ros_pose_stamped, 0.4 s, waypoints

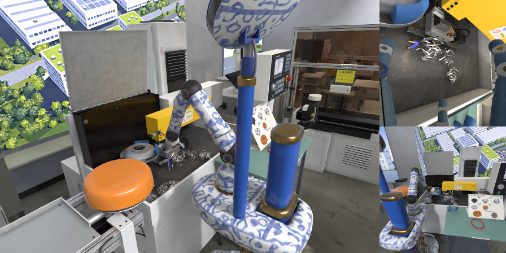R 588 -156 288, 59 -56 -58, -39 -83 40, 142, tips 0 -82 147, 71 41 147, -71 41 147. Base. Camera -375 817 947, 59 -71 -38, -78 -63 -4
pose: {position: {x: 0.5879, y: -0.1555, z: 0.2876}, orientation: {x: 0.883, y: -0.106, z: 0.367, w: 0.272}}
gripper: {position: 0.1421}
thumb: {thumb_x: 0.0000, thumb_y: -0.0820, thumb_z: 0.1466}
index: {index_x: 0.0707, index_y: 0.0410, index_z: 0.1470}
middle: {middle_x: -0.0709, middle_y: 0.0412, middle_z: 0.1467}
base: {forward: 0.0000, left: 0.0000, turn_left: 0.000}

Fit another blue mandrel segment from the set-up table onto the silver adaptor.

pose: {position: {x: 0.5265, y: -0.2916, z: 0.2708}, orientation: {x: 0.839, y: -0.285, z: 0.303, w: 0.350}}
thumb: {thumb_x: 0.0000, thumb_y: -0.0811, thumb_z: 0.1469}
index: {index_x: 0.0707, index_y: 0.0409, index_z: 0.1470}
middle: {middle_x: -0.0711, middle_y: 0.0415, middle_z: 0.1466}
base: {forward: 0.0003, left: 0.0000, turn_left: 0.000}
